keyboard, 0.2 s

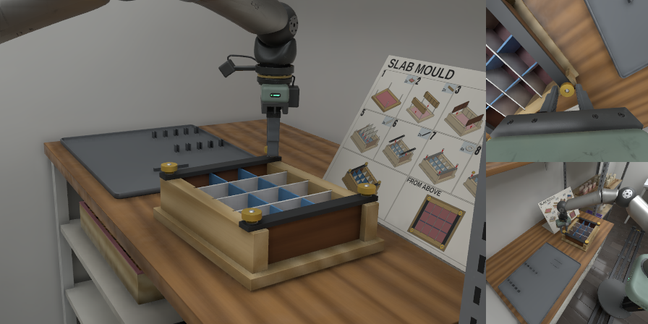R 60 293 1087, 0 100 0, 1 0 100, 34. Base. Camera 400, 0 29 96, 100 -2 0

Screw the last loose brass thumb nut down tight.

> q1
